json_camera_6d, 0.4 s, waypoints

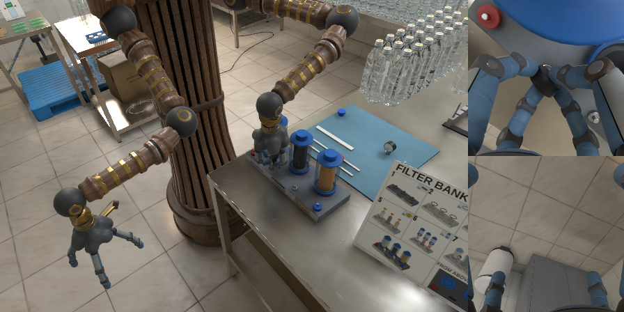R -428 330 1056, 8 72 69, 26 65 -71, 195, tips 0 -110 179, 109 0 179, 0 109 179, -109 0 179. L 141 11 1174, 12 58 80, 80 -54 27, 13, tips 0 18 176, 28 1 179, 0 -14 175, -26 1 179. Base. Camera 924, -8 -72 -69
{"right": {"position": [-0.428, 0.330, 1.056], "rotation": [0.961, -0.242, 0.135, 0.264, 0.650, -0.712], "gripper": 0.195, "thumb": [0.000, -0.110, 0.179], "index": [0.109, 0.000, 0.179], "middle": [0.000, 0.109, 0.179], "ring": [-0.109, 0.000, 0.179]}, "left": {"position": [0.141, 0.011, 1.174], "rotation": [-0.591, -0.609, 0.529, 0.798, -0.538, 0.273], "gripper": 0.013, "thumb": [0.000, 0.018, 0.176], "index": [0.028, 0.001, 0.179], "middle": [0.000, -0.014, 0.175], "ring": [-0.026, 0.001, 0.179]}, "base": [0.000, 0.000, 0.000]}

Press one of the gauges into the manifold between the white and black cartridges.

{"right": {"position": [-0.428, 0.330, 1.056], "rotation": [0.961, -0.242, 0.136, 0.264, 0.651, -0.712], "gripper": 0.195, "thumb": [0.000, -0.110, 0.179], "index": [0.109, 0.000, 0.179], "middle": [0.000, 0.109, 0.179], "ring": [-0.109, 0.000, 0.179]}, "left": {"position": [0.144, 0.011, 1.175], "rotation": [-0.591, -0.607, 0.531, 0.798, -0.538, 0.272], "gripper": 0.000, "thumb": [0.001, 0.012, 0.173], "index": [-0.008, 0.001, 0.157], "middle": [0.000, -0.005, 0.171], "ring": [0.012, 0.002, 0.154]}, "base": [0.000, 0.000, 0.000]}
